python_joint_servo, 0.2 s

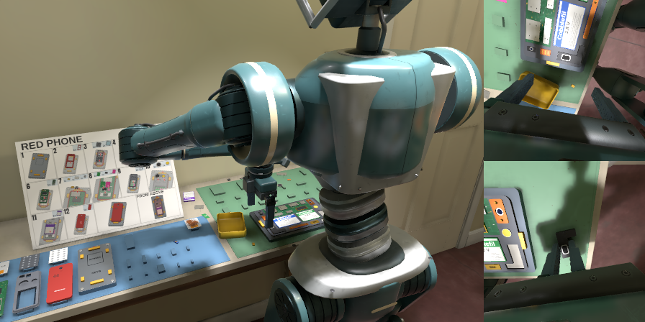R joints 72 54 -120 124 -127 62 69, 283 -215 16, 0 0 -100, 23 -97 0, 17. L joints 62 35 -99 129 57 -86 7, 265 94 81, 0 0 -100, -100 0 0, 110. Torso joints 474. Base. Camera -518 461 656, 84 -34 -44, -37 -93 0
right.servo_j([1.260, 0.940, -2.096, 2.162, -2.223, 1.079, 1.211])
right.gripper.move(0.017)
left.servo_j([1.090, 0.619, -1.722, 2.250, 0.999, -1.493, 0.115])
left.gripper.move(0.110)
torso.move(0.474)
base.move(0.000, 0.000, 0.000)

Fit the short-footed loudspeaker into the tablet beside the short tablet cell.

right.servo_j([1.260, 0.940, -2.096, 2.160, -2.223, 1.078, 1.210])
right.gripper.move(0.000)
